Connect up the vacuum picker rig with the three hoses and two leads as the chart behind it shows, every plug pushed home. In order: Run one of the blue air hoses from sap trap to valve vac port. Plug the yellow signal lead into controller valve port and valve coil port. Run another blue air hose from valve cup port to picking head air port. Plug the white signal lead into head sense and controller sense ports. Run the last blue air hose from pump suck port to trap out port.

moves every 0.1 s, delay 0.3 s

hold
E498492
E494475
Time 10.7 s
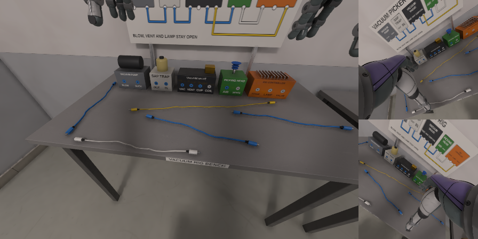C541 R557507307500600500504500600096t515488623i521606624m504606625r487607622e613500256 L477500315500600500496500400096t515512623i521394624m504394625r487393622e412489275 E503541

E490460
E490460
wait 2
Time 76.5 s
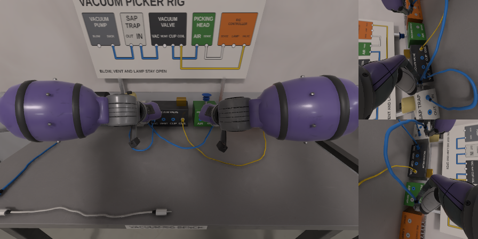C531 R537567358549564560424497565002t513535624i516559625m507545562r490543556e596514280 L470567361456564563419503441003t514465624i516441625m506455562r489457556e408520279 E500531

R494504506499482500500t504519493i503481492 L519504503499516500500t501494498
R494505507499483500500 L520505503499516501500t501492498
R494507507500483500500i503482493 L519507503499515501500t501490497i501510497m500500501
R494508506500483500500 L519508504500515500500t502492498i501507498
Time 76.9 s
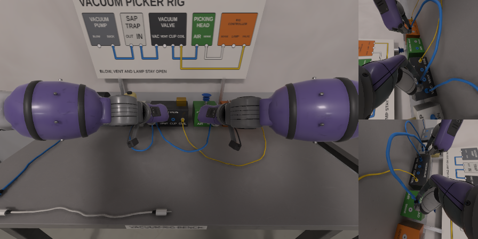C531 R534568361533564570410499543001t513536623i517559625m507545562r490543556e600515277 L479568363471563572408502461002t513465624i516441625m506455562r489457556e409519280 E500531

R494511506499483500500 L519511504500515500500t502494498
R494513507499483500500t504516494i502485494 L518513504499515500500
R497512507500488500500t503510497i500491497 L513513504500510500500t501494498
R499510504500494500500t503508498i500493498 L506511503500505500500t501492498
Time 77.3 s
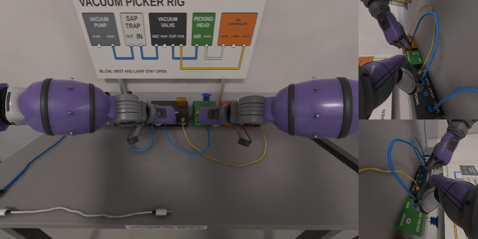C531 R531571363516564575402500522001t513536624i517558625m507545562r490543556e599513277 L487571364485564575402500480002t513465624i516441625m506455562r489457556e413517283 E500531

R499508502 L502509501
R499504501t503508498 L501502501500501500500
hold
L500500500
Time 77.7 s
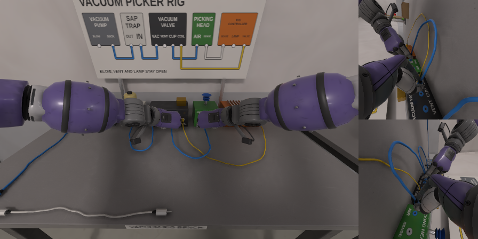C531 R529576366500564577400500500002t513535624i516559625m507545562r490543556e591506280 L494577366499564577400500499002t514465624i516441625m506455563r489457556e419515285 E500531

hold
hold
hold
hold
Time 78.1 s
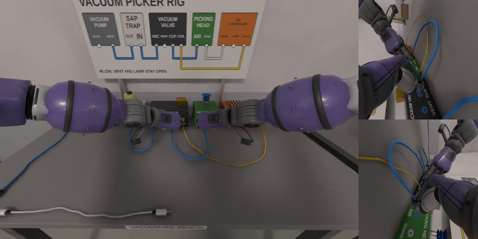C531 R528577367500564577400500500002t515535624i516559625m507545562r490543556e591507281 L494578367500564577400500500002t514465624i516441625m506455563r489457556e420515286 E500531

hold
hold
hold
hold
hold
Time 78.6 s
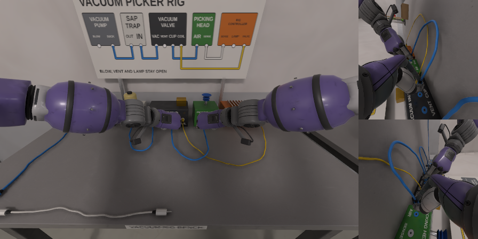C531 R528578367500564577400500500002t515535624i516559625m507545562r490543556e591507281 L494578367500564577400500500002t514465624i516441625m506455563r489457556e420515286 E500531

hold
Rt500508497
hold
hold
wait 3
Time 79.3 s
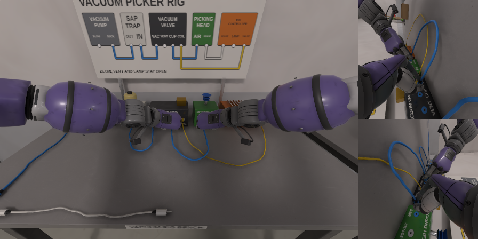C531 R528578367500564577400500500002t514535624i516559625m507545562r490543556e591507281 L494578367500564577400500500002t514465624i516441625m506455563r489457556e420515286 E500531

hold
hold
hold
hold
hold
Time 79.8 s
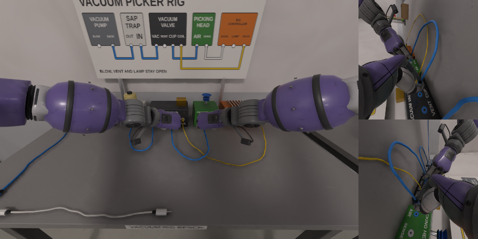C531 R528577367500564577400500500002t514535623i516559625m507545562r490543556e591507281 L494578367500564577400500500002t514465624i516441625m506455563r489457556e420515286 E500531

hold
hold
hold
hold
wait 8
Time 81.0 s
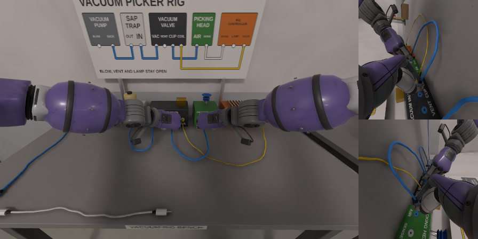C531 R528578367500564577400500500002t513535623i516559625m507545562r490543556e591507281 L494578367500564577400500500002t514465624i516441625m506455563r489457556e420515286 E500531

hold
Rt502508498
hold
hold
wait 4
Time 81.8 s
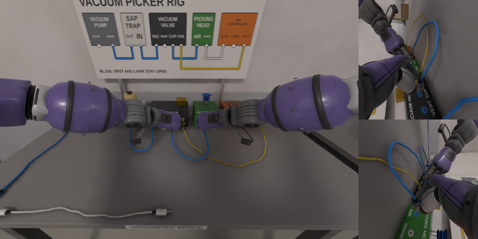C531 R528578367500564577400500500002t514535624i516559625m507545562r490543556e591507281 L494578367500564577400500500002t514465624i516441625m506455563r489457556e420515286 E500531

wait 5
R501506508 L499506508
R502511517 L498511517
R502510522 L498510522t503493498
R501505522 L499505522
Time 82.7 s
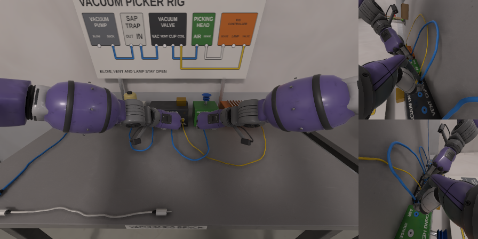C531 R528578367500564577400500500002t514535624i516559625m507545562r490543556e591507281 L494578367500564577400500500002t514465624i516441625m506455563r489457556e420515286 E500531

R500502518 L500502518
R500501513e492505505 L500500513
R500500508e498506503 L500499508
R501500504e500504501 L500499504e502501501
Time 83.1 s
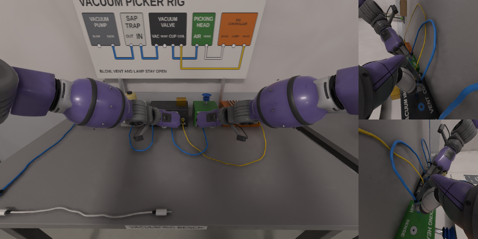C531 R529581376500565576400500500002t514535624i516559625m507545562r490543556e582508286 L493582376500564577400500500002t515465624i516441625m506455563r489457556e430511289 E500531

R500500502t502507498e501504501 L500500502t500493498
R500499502t502508498i501491497 L500500502
Rt502507498i501492497 L500500502
R500499502t501507498 L500500502
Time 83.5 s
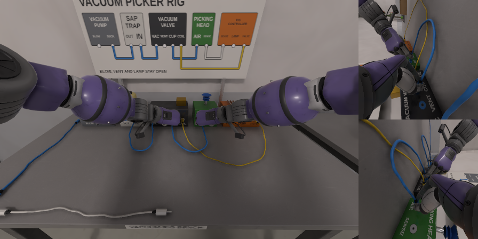C531 R529581379500565576400500500002t514535624i516559625m507545562r490543556e580510288 L493581379500564577400500500003t515465624i516441625m506455563r489457556e436510290 E500531

R500499503t501509497i501491497 L500500502t501491497i501508497
Rt501509498i501492498e501503501 L500500503t501489497i501510497
Rt501511497i502490497 Lt501487496i501512496
R500500503t501513496i502488496 L500500503t501485495i502513496e499502500
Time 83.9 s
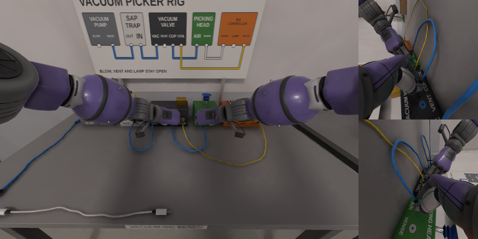C531 R529581379500564577400500500002t515535624i516559625m507545562r490543556e580510288 L494581379500564577400500500002t515465624i516441625m506455563r489457556e437510291 E500531

Rt501514495i502486495 L500500503t501484494i503516494
R500499503t501516494i502485494e501503501 Lt501483494i503517494
Rt501518493i503483493 L500499503
R501500503t501517494
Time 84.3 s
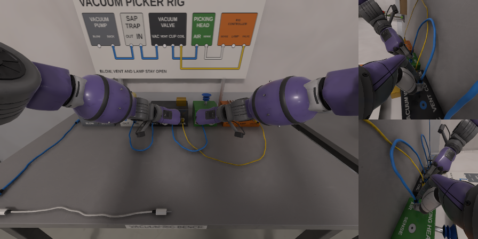C531 R529581380500564576400500500002t515535624i516559625m507545562r490543556e580511288 L494581380500564577400500500002t515464624i516441625m506455563r489457556e437510291 E500531

hold
hold
Rt502525489i504476488 Lt501475489i504524488
R500500504t502528488i504473487 L499500504t501473488i504527487
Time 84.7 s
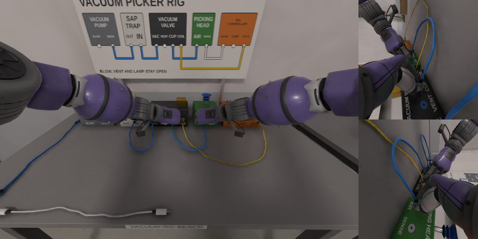C531 R529581380500565576400500500001t515535624i517558625m507545562r490543556e581511288 L494581380500564577400500500001t516464624i517441625m506455563r489457556e437510291 E500531

R500500505t503529487 Lt502472487i505528486
R501501505t502529487 L499500505
R501501506e501505501 L499500505e500503501
R501500507t502528487 L498500506i505527487e500504502
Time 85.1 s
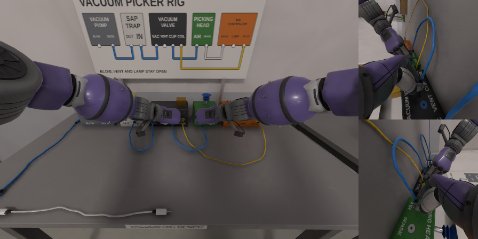C531 R529580380500565576400500500001t515535624i516558624m507545562r490543556e580511288 L494580380500564576400500500001t515464624i517442625m506455563r489457556e438510291 E500531

R502500507
R502500508 L498500507
L498500508
hold
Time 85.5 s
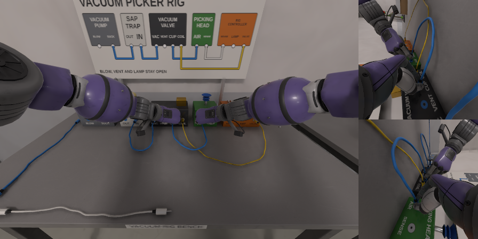C531 R529581381500565576400500500001t515536624i517558625m507545562r490543556e580512288 L494580381500565576400500500000t516464623i516442625m506455563r489457556e438510291 E500531

L497501508
Lt500472487
hold
hold
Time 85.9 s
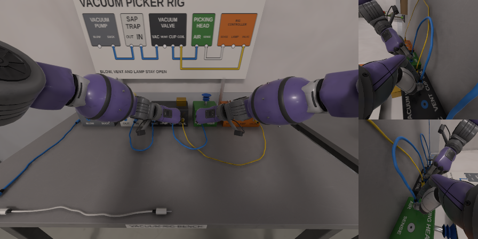C531 R529580382499565576400500500000t516536623i517558625m507545562r490543556e580513289 L494580381500565576400500500000t516464623i516442625m506455563r489457556e438510292 E500531

R502500508501500500500t503536481i507464479 L497500508t502464481i508536479
R502500509t503538479i507463477e500505502 L497500509t502462479i508538477e500504501
R503500510i507462476e499506502 L497501510t503462478i508538476e500505502
R503501511501500499500e498506502 L496502511e501505502
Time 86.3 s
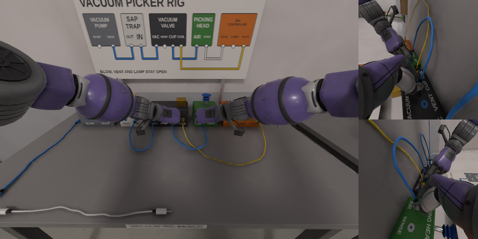C531 R529580382499565576400500499000t516536623i517558625m507545562r490543556e580513289 L494580382501565576400500501000t516464623i516441625m506455563r489457556e439510292 E500531

Rt505539478i507463477e497505503 L497501511e502504502
R503502512 L497501511t505462478e501505502
R502501510 L497502510e503504502
R503500509 L497500509e503503502
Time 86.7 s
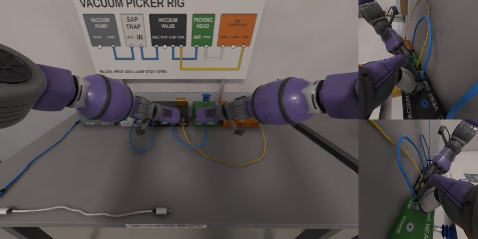C531 R529580383499564577400500498000t515537623i517558625m507545562r490543556e581514289 L494580382501565576400500501000t516463623i517441625m506455563r489457556e438511292 E500531

Re499504502
hold
hold
hold
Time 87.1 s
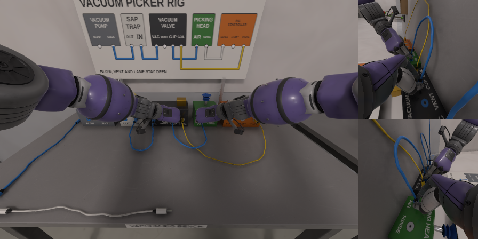C531 R529581383499565576400500498000t516537623i517559625m507545562r490543556e580514290 L494580383501565576400500501000t516462623i517441625m506455563r489457556e438512292 E500531

R502501507t503530485i505470484 L498501507t503471486i505531484
R502500505t501511496i501489496 L498500505t500490496i501511496
R501500504t500499500i500501500 L499500504t500501500i500499500
R501500503t500499500i500501500 L499500503t500501500i500499500
R500500501500500500500t499498500i500501500 L500500501t500501500i500499500
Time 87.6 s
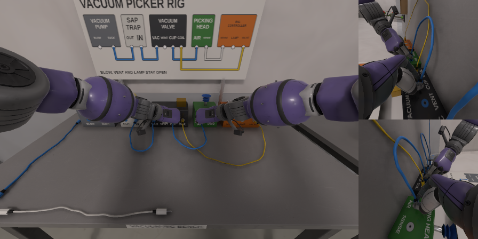C531 R529581383499564576400500498000t516537623i517559625m507545562r490543556e581515289 L494581383500565576400500501000t516463623i517441625m506455563r489457556e438513293 E500531

R500500499t499498500i500501500 L500500499t500502500i500499500
Rt499493500i500505500m500499502r500499502 Lt500507500i500495500m500500502r500501502
Rt499489501i499510500m500499506r500499505 Lt499511501i499490500m500499504r500501505
Rt499491501i499508500r500497506 Li499492500m500500506r501503506
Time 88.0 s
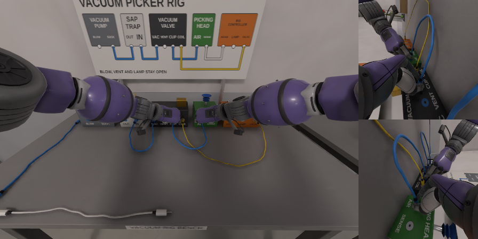C531 R529581383499564577400500499004t517534623i517562625m507545562r490543556e581515288 L494581383500564577400500500004t517465623i517438625m506455563r489457556e437513292 E500531

Ri499503500m499500506r500498506 Li499497500m500500506r501502506
R500499499m499500506r500499505 L500499499m500501505r501501505
R501494497r500500504 L500493498m500501504r500500504
R501486495500502500500 L499486495500499500500m500501504
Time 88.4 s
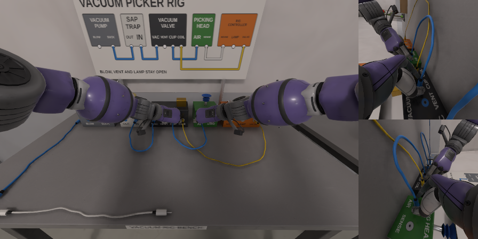C531 R529581383499564577400500499018t515524624i516571625m507544568r490541561e581515288 L494581383500564577400500500018t516475624i516429625m506455568r490460561e437513292 E500531

R503479490500505500500m500500502 L497479489500495500500m500500502
R506475485500509500500t500503500i500498500 L493475485500490500500t500498500i500502500m500500501
R509479482500514500500t500505500i500496500 L489480483500486500500t500496500i500505500
R510486482500518501500t500505500 L487487482500483500500m500500501
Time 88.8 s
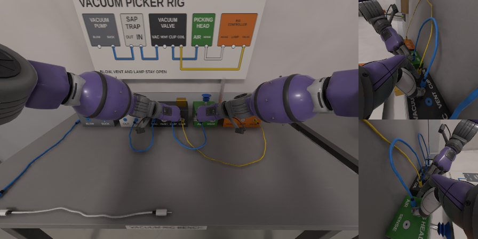C531 R529578381500564577400500500018t515523624i516570625m506544573r490540565e582512287 L493578381499564577400500499018t515476624i516430625m506456573r490460565e436510290 E500531

R509493485499519501500i500496500 L485493485499482499500t499496500i499504500e474508492
R507496489499519501500t500505499i500495499e502492494 L484496489499481499500t500497499i500503499e476518495
R505498491499519501500t499501500i499499500e504501497 L483499490500481499500t500490498i501510497m500500498r500500498e480519499
R505498491500519501500t500506499i500495499e506507500 L483498491500481499500t500499500i500502500m500501500r500500501e488514500
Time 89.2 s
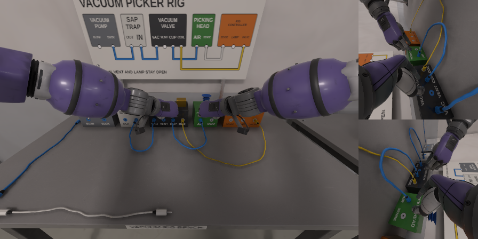C531 R534569374517564575403499523012t515528624i516567625m506543574r490540566e587502281 L488569374482564575403500476013t516473624i516434625m506456574r490460566e428504286 E500531

R505500492500519501500t501512497i502488497m500500497r500500497e507512502 L482500492500481499500t501493498i501508498m500500498r500500499
R505500493500519501500t500498500i500501500m500500501r500500501e504515505 L482500493500480499500t500504501i499495501m500500501r500500501
R505500494499519501500i499505501m500500501r500500501e502515506 L482500494499481499500i499496501
R504500494499519502500e499517508 L483500494499481498500
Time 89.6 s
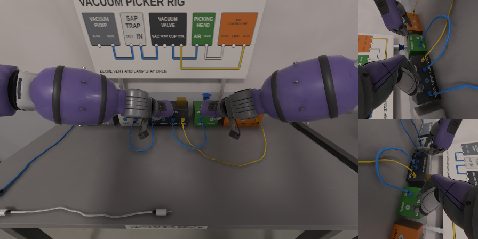C531 R537567369536565567413498549005t515533624i516562625m506543574r490540566e589500279 L480567369463565566413502450004t515467623i516439624m506457574r490460565e419510284 E500531

R504500494500519501500t500497501e498517508 L483499494500481498500
R505500494500519501500e496518509 L482500494500481499500
R505500495500519501500 L482500494499481499500
R505500495500519501500 L481501495499480499500
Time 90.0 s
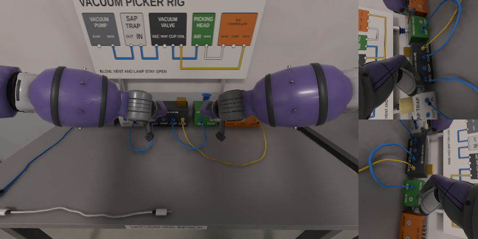C531 R540567366551567553430496572009t515530624i515564625m506544575r490540566e590507282 L471567365448567553431504428008t515470624i515436625m506456574r490460566e419510284 E500531

R504500495500519501500 L481501495499481499500
R504501495499519502500 L481500495500481499500
R504500495499519502500 L481500495500481499500
R505500495500519501500e481498508 L481500495499480499500e508499503
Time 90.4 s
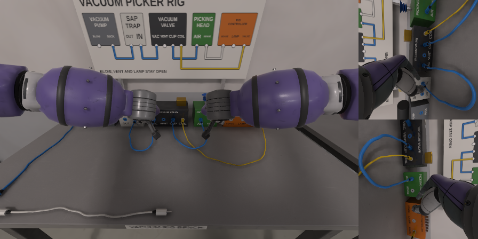C531 R542567363563568537453495588009t515529625i515564625m506544575r490540566e586512285 L463568362437569536455504411009t515470624i515436625m506456574r490460566e421510285 E500531

R505500496500519501500 L481500496499481498500e508498503
R504500496500518501500 L482500496500482498500
R503501497499514501500 L486501497500486499500
R502501498499509501500 L492501498500492500500
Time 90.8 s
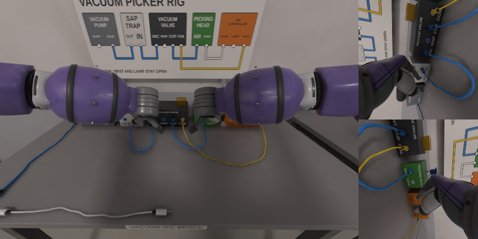C531 R545568360569570517480495598009t515530625i515564625m506544575r490540566e579512289 L454568359431570516482504402009t515470624i515436625m506456574r490460566e424511286 E500531

L497500499500496500500
hold
hold
hold
